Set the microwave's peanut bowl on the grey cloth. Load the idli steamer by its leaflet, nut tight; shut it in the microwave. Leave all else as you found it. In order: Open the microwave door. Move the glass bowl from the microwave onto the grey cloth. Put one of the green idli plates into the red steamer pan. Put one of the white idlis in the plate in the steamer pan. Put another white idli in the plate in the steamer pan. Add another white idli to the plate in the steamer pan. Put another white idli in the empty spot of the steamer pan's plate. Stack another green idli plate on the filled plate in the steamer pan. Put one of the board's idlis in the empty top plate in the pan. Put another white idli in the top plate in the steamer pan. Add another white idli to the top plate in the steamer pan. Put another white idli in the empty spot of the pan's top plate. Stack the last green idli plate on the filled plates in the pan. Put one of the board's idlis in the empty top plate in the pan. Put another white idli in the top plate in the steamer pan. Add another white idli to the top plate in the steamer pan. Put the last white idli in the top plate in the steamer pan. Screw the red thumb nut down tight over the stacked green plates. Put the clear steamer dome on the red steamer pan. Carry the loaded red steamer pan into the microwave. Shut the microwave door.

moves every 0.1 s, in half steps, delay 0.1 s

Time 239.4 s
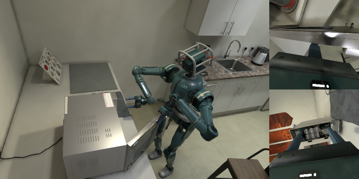C536 R510744536401510487509599506088e530699596 L567720461464590475575544550000e641698427

L438500572500510500500e419476529
L432500567500508500500e426470531
L428498563501508502500e428474537
L421500557501510502500
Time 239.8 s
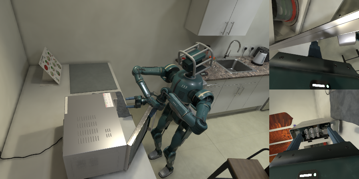C536 R510744536401510487509599506088e530699596 L553720476463590477578544545000e624692433

L415500552500510500500
L409500548500510500500
L407500543501510502500
L404502535501508502500
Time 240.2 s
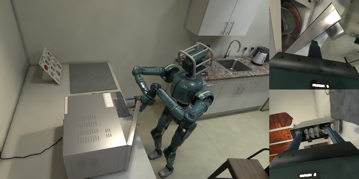C536 R510745536401510487509599506088e530699596 L535720487461590480581543540000e608690444

L405502526500508500500
L410500518500508500500
L417498507501508502500
L429500500501506502500
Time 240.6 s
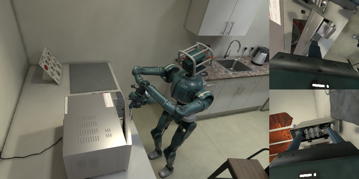C536 R510745536401510487509599506088e530699596 L516720492461590482583543535000e596689456

L441500497501506502500
L454500497
L464498495
L474500495500502500500
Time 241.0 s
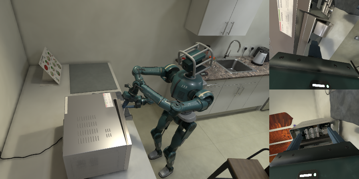C536 R510745536401510487509599506088e530699596 L503720492460590484584543533000e590689467

L480500497
L482500498499502503500
L487500499
L495500498
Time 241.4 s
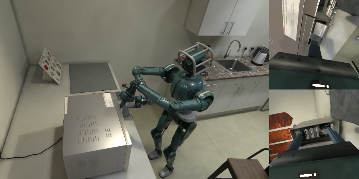C536 R510745536401510487509599506088e530699596 L500720492459590484584544531000e588689470

hold
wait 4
R497502499
hold
R498502501
